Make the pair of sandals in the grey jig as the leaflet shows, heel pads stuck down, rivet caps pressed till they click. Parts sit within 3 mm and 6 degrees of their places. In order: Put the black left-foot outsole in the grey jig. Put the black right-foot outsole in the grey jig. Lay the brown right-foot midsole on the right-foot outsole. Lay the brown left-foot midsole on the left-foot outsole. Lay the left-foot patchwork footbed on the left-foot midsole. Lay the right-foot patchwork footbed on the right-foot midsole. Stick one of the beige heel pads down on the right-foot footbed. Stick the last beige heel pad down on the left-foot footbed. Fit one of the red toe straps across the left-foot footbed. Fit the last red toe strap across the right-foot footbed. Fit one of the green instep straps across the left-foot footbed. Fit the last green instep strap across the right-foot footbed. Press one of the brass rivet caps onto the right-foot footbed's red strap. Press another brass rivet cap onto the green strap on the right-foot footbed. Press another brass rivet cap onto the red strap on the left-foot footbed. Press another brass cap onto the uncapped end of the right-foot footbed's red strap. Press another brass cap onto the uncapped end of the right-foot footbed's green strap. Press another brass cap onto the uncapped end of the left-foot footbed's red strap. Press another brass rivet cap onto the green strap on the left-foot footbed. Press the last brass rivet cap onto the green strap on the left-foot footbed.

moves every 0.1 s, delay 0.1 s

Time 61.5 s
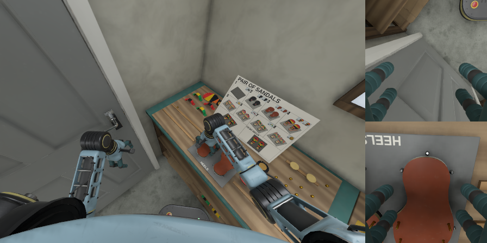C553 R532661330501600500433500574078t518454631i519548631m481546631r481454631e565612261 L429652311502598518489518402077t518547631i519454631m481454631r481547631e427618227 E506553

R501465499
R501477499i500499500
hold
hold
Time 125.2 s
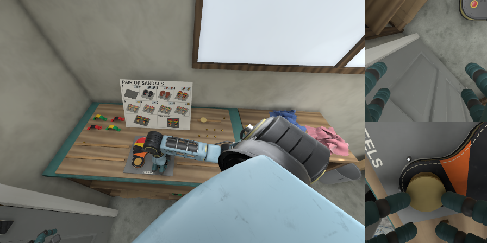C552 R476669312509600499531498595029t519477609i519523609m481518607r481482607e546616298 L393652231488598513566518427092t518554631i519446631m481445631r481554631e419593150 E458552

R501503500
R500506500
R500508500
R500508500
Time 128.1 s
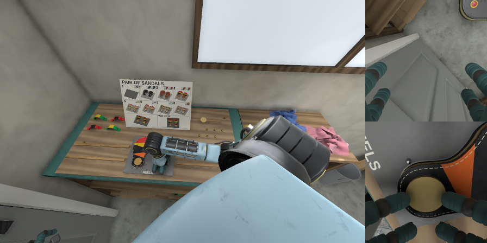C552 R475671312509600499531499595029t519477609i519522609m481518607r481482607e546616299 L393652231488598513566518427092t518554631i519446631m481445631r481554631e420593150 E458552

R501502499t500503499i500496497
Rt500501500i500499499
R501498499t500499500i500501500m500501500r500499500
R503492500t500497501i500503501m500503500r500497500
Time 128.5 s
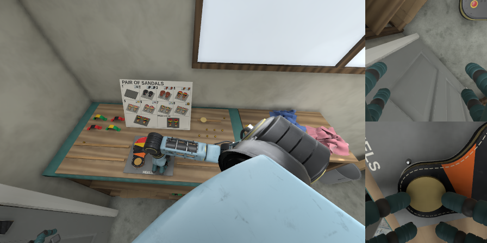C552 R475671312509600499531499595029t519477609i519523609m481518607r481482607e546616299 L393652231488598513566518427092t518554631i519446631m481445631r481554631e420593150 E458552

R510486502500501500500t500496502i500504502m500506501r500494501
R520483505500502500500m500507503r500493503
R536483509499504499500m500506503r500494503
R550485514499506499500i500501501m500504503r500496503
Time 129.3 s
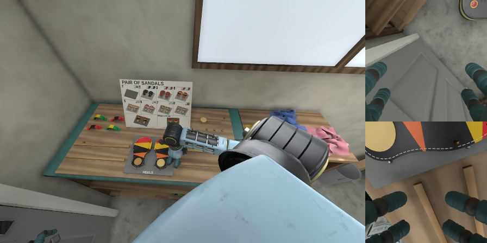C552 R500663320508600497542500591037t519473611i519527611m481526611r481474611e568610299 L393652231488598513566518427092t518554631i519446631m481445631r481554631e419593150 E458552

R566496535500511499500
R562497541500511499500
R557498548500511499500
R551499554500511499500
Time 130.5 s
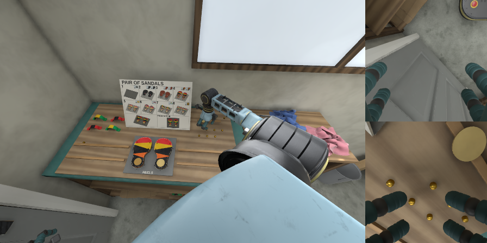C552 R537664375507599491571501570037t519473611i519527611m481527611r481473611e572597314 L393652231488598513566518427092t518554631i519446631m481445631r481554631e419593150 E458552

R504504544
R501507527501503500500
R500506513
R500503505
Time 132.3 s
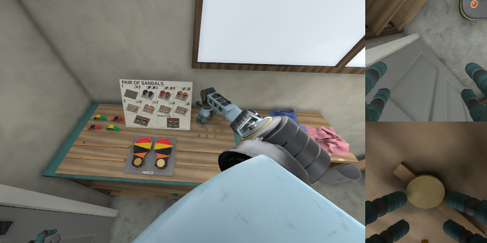C552 R538675386507599492575500566037t519473611i519527611m481527611r481473611e558598321 L393652231488598513566518427092t518554631i519446631m481445631r481554631e419593150 E458552

hold
hold
hold
hold
Rm500497498r500503498
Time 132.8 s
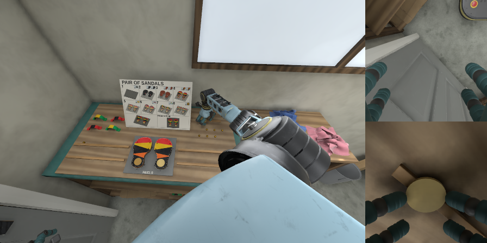C552 R538676386507600493575500566037t519473611i519527611m481526610r481474611e558598321 L393652231488598513566518427092t518554631i519446631m481445631r481554631e419593150 E458552

hold
Rm500497498
Rm500496499r500503499
Rm500495500r500504499
Rt500501499i500498499m500499499r500501499
Rt500503498i500495498m500498498r500503498
Rm500498498
R500499499t500503499i500495498m500496499r500503499
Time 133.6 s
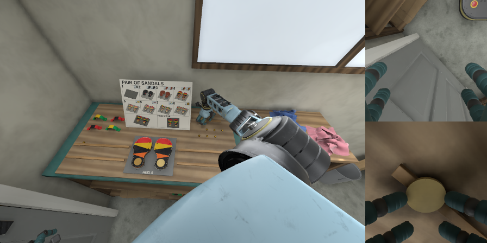C552 R538676386507600493575500566034t519475610i519525610m481520607r481479608e558598321 L393652231488598513566518427092t518554631i519446631m481445631r481554631e419593150 E458552

R500496499t500503499i500496498r500503499
R501494498i500496497m500497499r500503499
R500490497t500503498i500496497m500496499r500504499
R499486493500499500500t500503498
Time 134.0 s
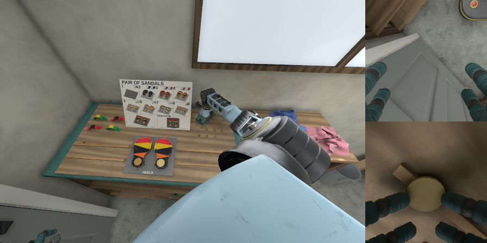C552 R538675386507600493575500566029t519477609i519522608m481517607r481482607e560598321 L393652231488598513566518427092t518554631i519446631m481445631r481554631e419593150 E458552

R497484485500496500500
R495484475500494500500t500503499i500496498m500499500r500502500
R492486463500491500500
R490488453499489500500e534499479
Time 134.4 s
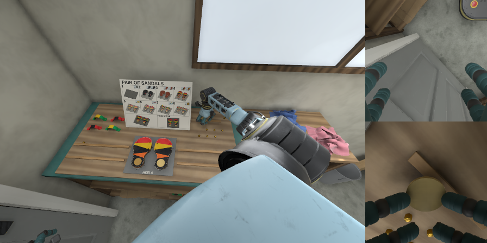C552 R536670380507600494571499570029t519477609i519523608m481514606r481485607e567599316 L393652231488598513566518427092t518554631i519446631m481445631r481554631e419593150 E458552

R488490447499487500500
R486492444499486500500
R484494443499485500500
R482495443499485500500
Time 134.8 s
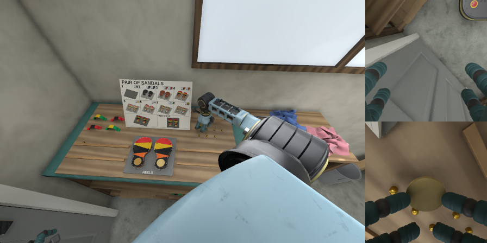C552 R532667364509600496560498580029t519477609i519523608m481514606r481485607e577598309 L393652231488598513566518427092t518554631i519446631m481445631r481554631e419593150 E458552

R481496443499485500500
R479497444499485500500
R476498446499484500500
R473498448499483500500
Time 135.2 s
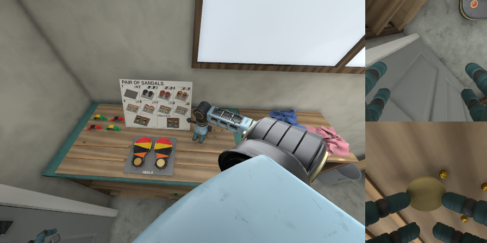C552 R525666346510599497546498589029t519477609i519523608m481514606r481485607e582598304 L393652231488598513566518427092t518554631i519446631m481445631r481554631e419593150 E458552

R469499450499483500500
R465499453499482501500
R461499456499482501500
R458499460499482500500
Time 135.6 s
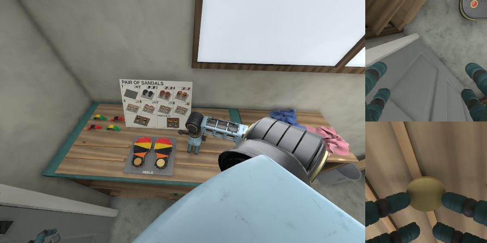C552 R515666331510599499527498596029t519477609i519523608m481514606r481485607e579601303 L393652231488598513566518427092t518554631i519446631m481445631r481554631e419593150 E458552

R454499465499482500500
R451499470499482500500
R449500475499482501500
R446500480500482501500
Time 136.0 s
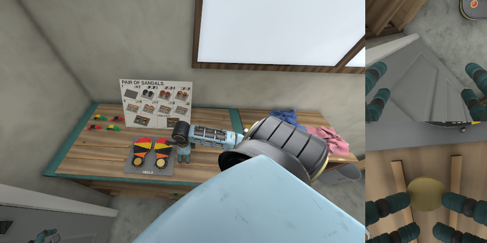C552 R502666322511599500511499599029t519477609i519523608m481514606r481485607e571606303 L393652231488598513566518427092t518554631i519446631m481445631r481554631e419593150 E458552

R445500484500483501500
R444499488500483501500
R444499491500483501500
R443499495500484501500
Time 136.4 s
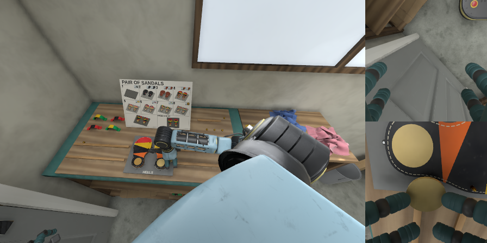C552 R482666317511599502489499599029t519477609i519523608m481514606r481485607e552613305 L393652231488598513566518427092t518554631i519446631m481445631r481554631e419593150 E458552

R443499497500485501500
R443499500500485501500
R443500501500485501500
R444500502500485501500
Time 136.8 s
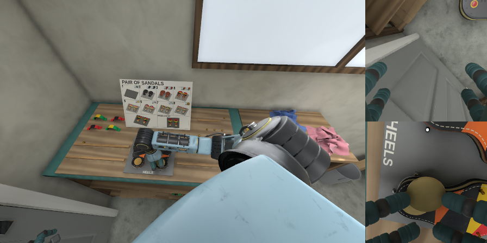C552 R464666317511599503473500596029t519477609i519523608m481514606r481485607e534613306 L393652231488598513566518427092t518554631i519446631m481445631r481554631e420593150 E458552

R445501503500486501500
R449501503500487501500
R461504503500490501500
R475506502
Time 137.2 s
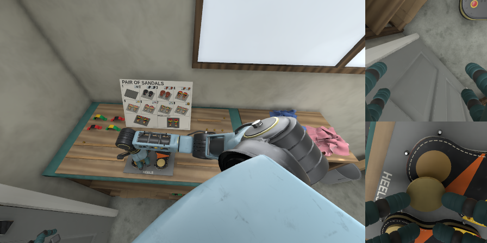C552 R447667318511599505459500591029t519477609i519523608m481514606r481485607e518609306 L393652231488598513566518427092t518554631i519446631m481445631r481554631e420593150 E458552

R488506501
hold
hold
R501500500500499501500
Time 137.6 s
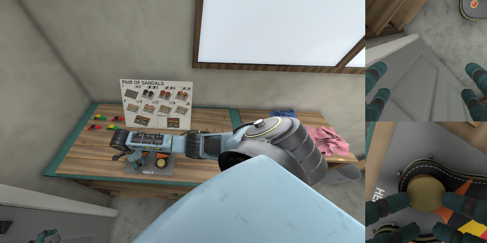C552 R444669318510599505457500590029t519477609i519523608m481514606r481485607e514608305 L393652231488598513566518427092t518554631i519446631m481445631r481554631e420593150 E458552

R501500500
hold
hold
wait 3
R502500501
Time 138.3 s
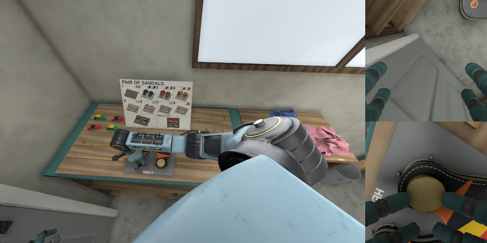C552 R444669318509599505456500590029t519477609i519523608m481514606r481485607e515608305 L393652231488598513566518427092t518554631i519446631m481445631r481554631e420593150 E458552

hold
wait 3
R502501498
R503502497
R503504497
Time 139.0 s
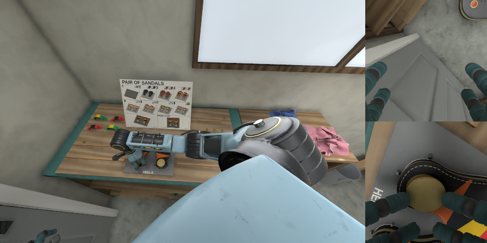C552 R444669318509599505456500590029t519477609i519523608m481514606r481485607e515608305 L393652231488598513566518427092t518554631i519446631m481445631r481554631e420593150 E458552

R503505498
hold
hold
hold
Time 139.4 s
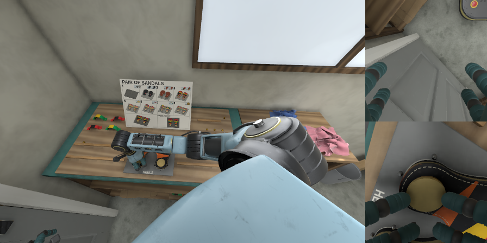C552 R444671318509599505456500590029t519477609i519523608m481514606r481485607e515608305 L393652231488598513566518427092t518554631i519446631m481445631r481554631e420593150 E458552

hold
R501502501
R501504501
R501505501
R501505500
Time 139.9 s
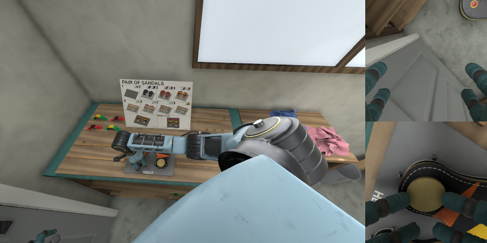C552 R444672318509599505456500590029t519477609i519523608m481514606r481485607e515608305 L393652231488598513566518427092t518554631i519446631m481445631r481554631e420593150 E458552

hold
hold
hold
hold
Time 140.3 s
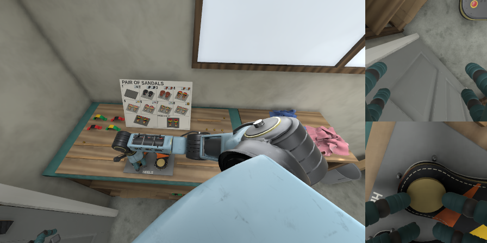C552 R444672318509600505456499590029t519478608i519523608m481514606r481485607e514608305 L393652231488598513566518427092t518554631i519446631m481445631r481554631e419593150 E458552

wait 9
R501501500
R501498500
R501497500
R502495500
hold
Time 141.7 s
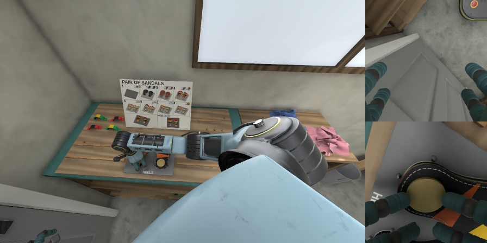C552 R444672318509599505456500590029t519477609i519523608m481514606r481485607e515608305 L393652231488598513566518427092t518554631i519446631m481445631r481554631e420593150 E458552

hold
hold
R501499500
hold
hold
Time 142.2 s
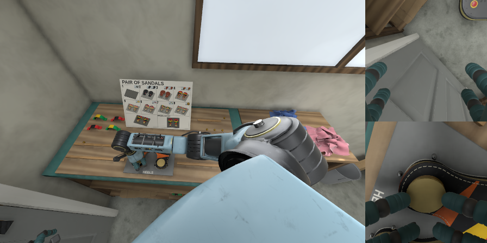C552 R444671318509599505456499590029t519477609i519523608m481514606r481485607e515608305 L393652231488598513566518427092t518554631i519446631m481445631r481554631e420593150 E458552

hold
R502502500
R502505500
R502507500
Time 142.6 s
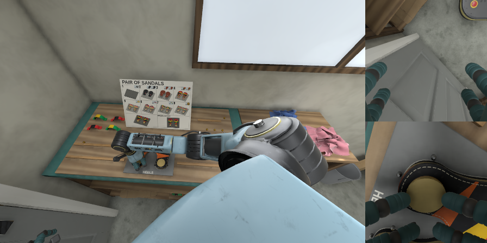C552 R444671318509599505456500590029t519477609i519523608m481514606r481485607e515608305 L393652231488598513566518427092t518554631i519446631m481445631r481554631e420593150 E458552

R501507500
R501506500
hold
hold
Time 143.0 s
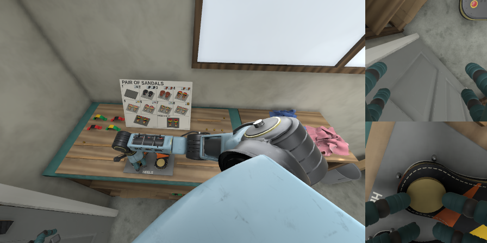C552 R444672318508600505456499590029t519478608i519523608m481514606r481485607e514608305 L393652231488598513566518427092t518554631i519446631m481445631r481554631e419593151 E458552

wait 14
R501501500
R501498500
R501496500
R501495500e500497504
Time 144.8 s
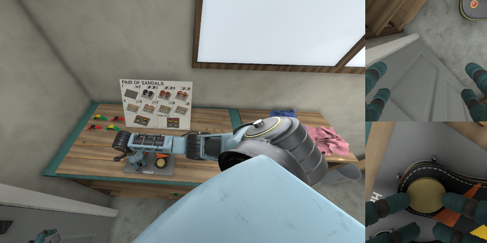C552 R444672318509600505456500590029t519477608i519523608m481514606r481485607e515608305 L393652231488598513566518427092t518554631i519446631m481445631r481554631e419593150 E458552

hold
hold
hold
hold
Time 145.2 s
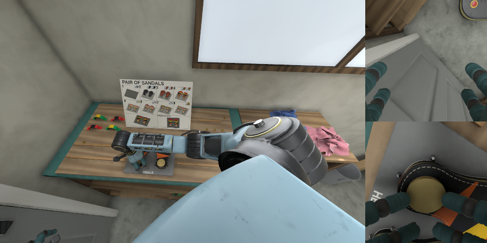C552 R444671318509599505456499590029t519477609i519523608m481514606r481485607e515608306 L393652231488598513566518427092t518554631i519446631m481445631r481554631e420593150 E458552

hold
R501502500
R501504500
R502507500
R502509499
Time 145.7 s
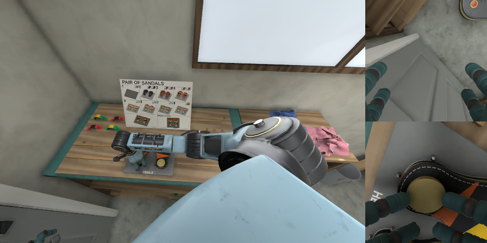C552 R444672318509599505456500590029t519477609i519523608m481514606r481485607e515608305 L393652231488598513566518427092t518554631i519446631m481445631r481554631e420593150 E458552

hold
hold
R502507500
hold
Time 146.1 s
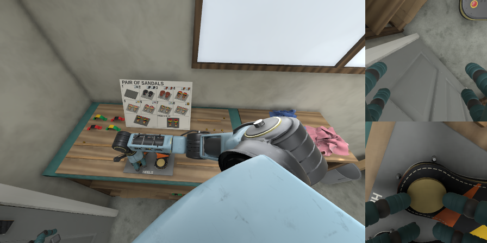C552 R444672318508600505456499590029t519478607i519523607m481514606r481485607e514608306 L392652231488598513566518427092t518554631i519446631m481445631r481554631e419593151 E458552

Rt500503500i500495500m500499500
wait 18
R502502500
R502498500
R502496500
R502495500
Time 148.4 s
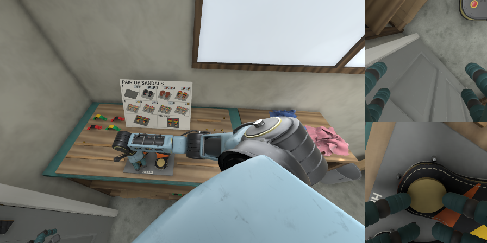C552 R444672318508600505456499590029t519478608i519523608m481514606r481485607e515608306 L393652231488598513566518427092t518554631i519446631m481445631r481554631e420593150 E458552

hold
hold
hold
R501499500
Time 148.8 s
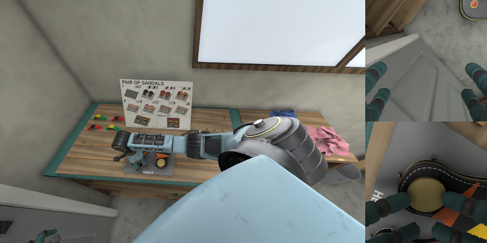C552 R444671318509599505456499590029t519478609i519523609m481514606r481485607e515608306 L393652231488598513566518427092t518554631i519446631m481445631r481554631e420593150 E458552

hold
hold
Le508509503
Le521521507
Le533532512
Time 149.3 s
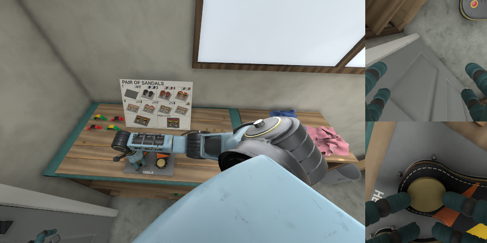C552 R444671318509599505456500590029t519478609i519523610m481514606r481485607e515608306 L393652231488598513566518427092t518554631i519446631m481445631r481554631e422595151 E458552

Ri500494497 Le541538518
Le544539523
Le545537528
Le545533532
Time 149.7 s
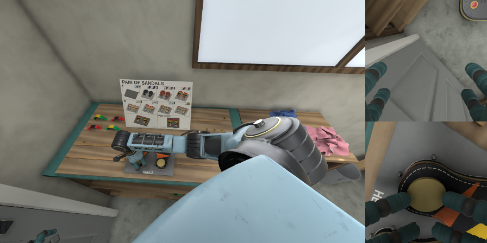C552 R444671318509599505456500590029t519478609i519523609m481514606r481485607e515608306 L393652231488598513566518427092t518554631i519446631m481445631r481554631e432604154 E458552

Le536525529
hold
hold
hold
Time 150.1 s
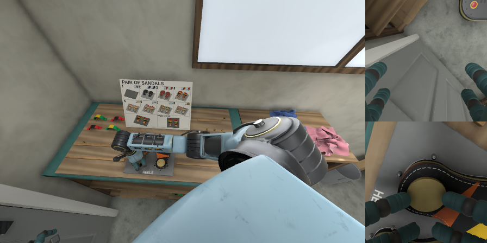C552 R444671318509599505456500590029t519478609i519523609m481514606r481485607e515608305 L393652231488598513566518427092t518554631i519446631m481445631r481554631e444613163 E458552

hold
hold
R501501500t500502499i500496498 L507497505
R501503500t500501500i500499500 L514495511
Rt500498500i500502500m500502500r500498500 L525495521
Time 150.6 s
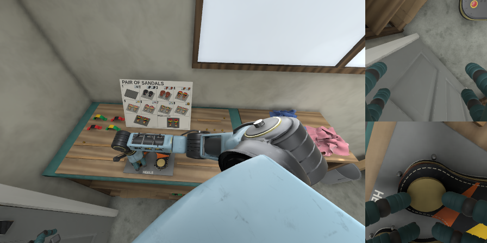C552 R444671318509599505456500590029t519478609i519523609m481514606r481485607e515608305 L394652231488598513566518427092t518554631i519446631m481445631r481554631e445614164 E458552

Rt500497501i500503501m500504500r500496500 L535496529
Rt500495503i500506503m500510503r500490503 L545497537
Rt500497502m500510504r500490504 L550498542
R502496500t500498501i500503502m500509504 L550499541
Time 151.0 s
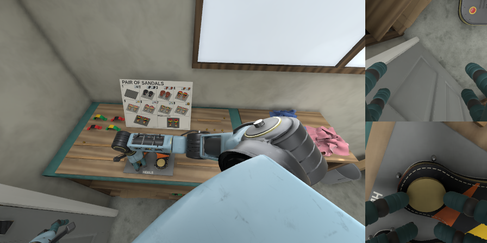C552 R444672318509599505456499590034t519475610i519526610m481517607r481482607e515608305 L402651239488598513566518427092t518554631i519446631m481445631r481554631e446615168 E458552

R502490500r500495502 L545501538
R503480500 L536503529
R507470501501500501500i500499499m500502501 L525504521
R518461505501498501500 L515503511
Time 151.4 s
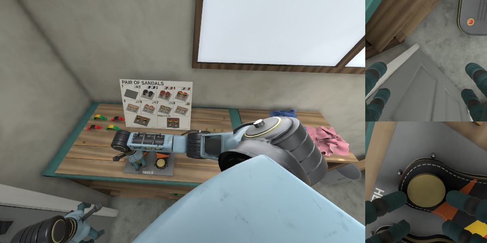C552 R445668318509599505456499590039t519473611i519528612m481526611r481474611e516608306 L417651252488598512566517427092t518554631i519446631m481445631r481554631e449619176 E458552

R532457509502496502500
R547461513502494503500
R559469517503493504500
R567479519503492504500
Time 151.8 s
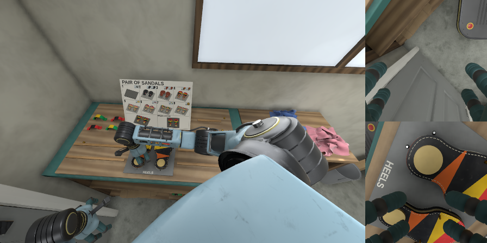C552 R454655321505600507452496588038t519473611i519527611m481527611r481474611e530609311 L420652254488598513566518427092t518554631i519446631m481445631r481554631e450619177 E458552

R571486520503491504500e578489515
R573492520503490504500e582481513
R574496521502490505500
R574499520502490505500
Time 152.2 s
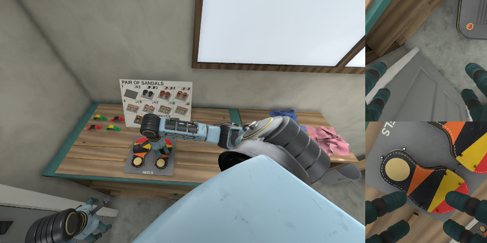C552 R473651326499599511446491583038t519473611i519527611m481527611r481474611e549607315 L420652254488598513566518427092t518554631i519446631m481445631r481554631e450619177 E458552

R572500520502491505500
R567501518502491504500
R559501516502492504500
R545501512502493503500
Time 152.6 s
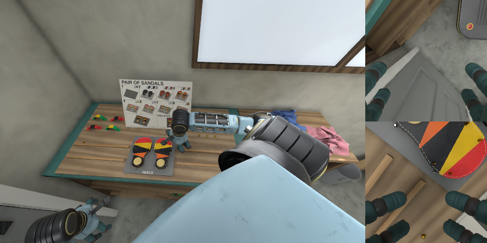C552 R498652334491599512438485577038t519473611i519527611m481527611r481474611e580588316 L420652254488598513566518427092t518554631i519446631m481445631r481554631e449619177 E458552

R530501508501495502500
R517501504501497501500
hold
L500500499
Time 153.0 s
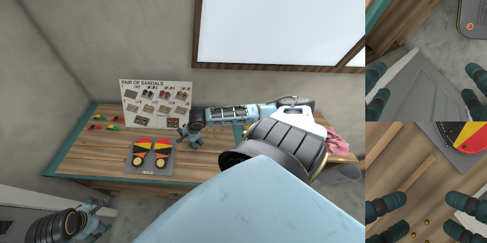C552 R508652337488598513434482573038t519473611i519527611m481527611r481474611e587576318 L420652254488598513566518427092t518554631i519446631m481445631r481554631e449619177 E458552

hold
hold
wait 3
R499499498
hold
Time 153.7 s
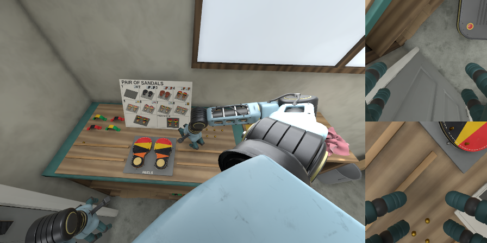C552 R508652337488598513434482573038t519473611i519527611m481527611r481474611e587576318 L420652254488598513566518427092t518554631i519446631m481445631r481554631e449619177 E458552

hold
R500500498
hold
hold
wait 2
